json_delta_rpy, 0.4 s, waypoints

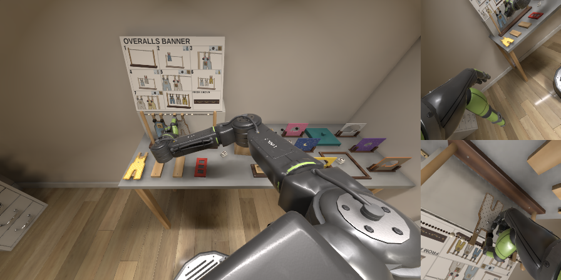R 645 -164 168, 82 -45 36, 37 -8 -93, 11, tips 17 28 106, 18 65 108, 6 43 73, -10 40 64, -21 39 57. L 328 483 239, 0 -1 -100, -81 58 -1, 96, tips 15 12 123, 21 -106 124, 4 -106 125, -13 -107 122, -28 -104 102. Base. Head -30 44. Camera 94 -38 561, 62 -36 -69, -49 -87 0

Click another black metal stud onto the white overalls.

{"right": {"position": {"x": -7.6, "y": 4.7, "z": 2.0}, "rotation": {"roll": 5.8, "pitch": 10.4, "yaw": 0.5}, "thumb": {"thumb_x": -0.1, "thumb_y": -0.1, "thumb_z": -0.1}, "index": {"index_x": -0.2, "index_y": 0.5, "index_z": 0.5}, "middle": {"middle_x": -0.2, "middle_y": 0.2, "middle_z": 1.3}, "ring": {"ring_x": 0.0, "ring_y": 0.1, "ring_z": 1.8}, "little": {"little_x": 0.0, "little_y": -0.4, "little_z": 2.8}}, "left": {"position": {"x": -0.8, "y": -0.2, "z": 0.3}}, "base": {"forward": 0.2, "left": 0.0, "turn_left": 0.0}}
